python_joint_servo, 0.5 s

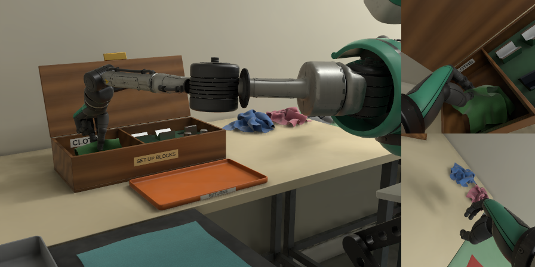R joints 88 76 -71 120 76 -64 26, 506 -249 112, -1 -1 -100, 94 34 -1, 35, tips 15 22 124, 23 72 125, 6 72 125, -10 40 66, -21 40 59. L joints 108 67 -102 52 108 -52 -20, 614 579 83, 1 -1 -100, -100 0 -1, 0, tips 13 -34 124, 24 -47 125, 6 -50 126, -10 -43 55, -22 -42 51. Torso joints 201. Base. Camera -514 946 434, 82 -50 -27, -52 -85 -1
right.servo_j([1.544, 1.333, -1.247, 2.096, 1.320, -1.123, 0.451])
right.gripper.move(0.035)
right.move_thumb(0.015, 0.022, 0.124)
right.move_index(0.023, 0.072, 0.125)
right.move_middle(0.006, 0.072, 0.125)
right.move_ring(-0.010, 0.040, 0.066)
right.move_little(-0.021, 0.040, 0.059)
left.servo_j([1.885, 1.176, -1.786, 0.912, 1.883, -0.907, -0.344])
left.gripper.move(0.000)
left.move_thumb(0.013, -0.034, 0.124)
left.move_index(0.024, -0.047, 0.125)
left.move_middle(0.006, -0.050, 0.126)
left.move_ring(-0.010, -0.043, 0.055)
left.move_little(-0.022, -0.042, 0.051)
torso.move(0.201)
base.move(0.000, 0.000, 0.000)

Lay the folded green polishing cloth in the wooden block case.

right.move_index(0.024, 0.071, 0.125)
left.servo_j([1.765, 1.012, -1.737, 0.660, 1.983, -0.878, -0.468])
left.move_thumb(0.020, -0.070, 0.107)
left.move_index(0.018, -0.030, 0.116)
left.move_middle(0.004, -0.031, 0.114)
left.move_ring(-0.010, -0.042, 0.056)
